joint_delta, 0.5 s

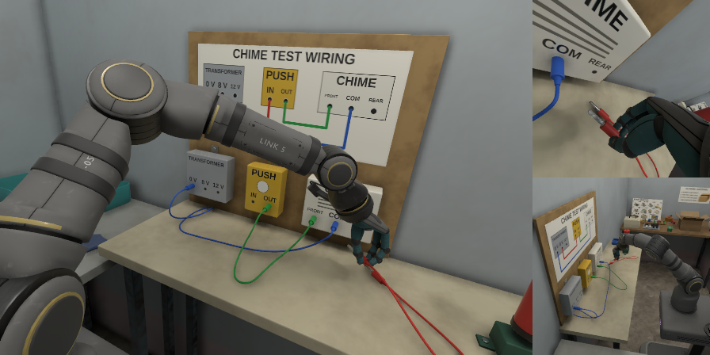R joints -21 44 -70 98 46 34 -11, 482 -294 935, -6 -4 -100, 61 -79 -1, 8, tips 12 31 104, 18 52 105, 4 50 105. Torso joints 502. Base. Camera -18 -270 1243, 88 35 -33, 40 -91 9

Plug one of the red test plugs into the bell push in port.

R194619265566426683860492t501511496i499492497m500497499 T501 B500500500
